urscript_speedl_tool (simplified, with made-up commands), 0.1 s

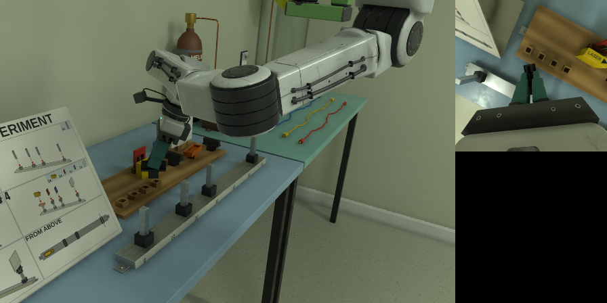R -143 411 922, -35 94 -6, -16 0 99, 12. Base. Camera 541, 3 37 93, 100 -8 0

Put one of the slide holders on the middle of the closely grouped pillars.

speedl(in_tool([-0.063, -0.060, -0.064, -0.23, 0.05, 0.68]), a=5)
rq_move(234)
set_base([0.000, 0.000, 0.00])
